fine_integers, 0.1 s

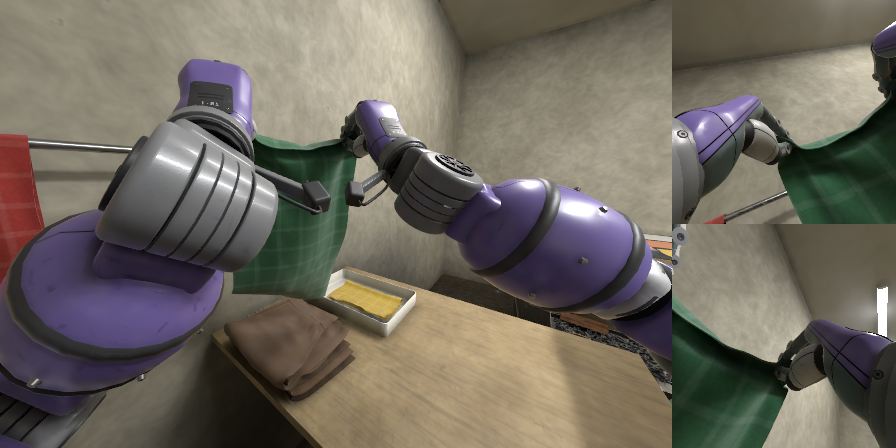R 641 -25 534, 93 34 -10, 10 3 99, 0, tips 19 46 121, 22 56 126, 4 48 123, -12 47 121. L 536 136 535, 93 34 -10, -10 -3 -99, 0, tips 17 -48 121, 22 -56 127, 4 -50 125, -12 -47 121. Base. Head 0 12. Camera 207 0 467, 98 0 -20, 0 -100 0
64143,-2459,53396,10868,15516,14005,0,1893,4572,12132,2239,5629,12635,438,4768,12254,-1221,4711,12117,53639,13623,53522,-14410,10082,-9065,0,1707,-4772,12140,2215,-5595,12674,445,-5001,12471,-1248,-4704,12116,0,0,0,-2,2009

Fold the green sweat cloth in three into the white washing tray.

63965,-2392,53493,10848,15513,14010,0,1903,6693,11024,1942,3539,11689,451,4513,12113,-1221,4704,12118,53476,13680,53597,-14404,10067,-9078,0,1888,-6838,11028,1937,-3385,11714,487,-4257,12036,-1248,-4760,12118,34,-8,1,6,2021
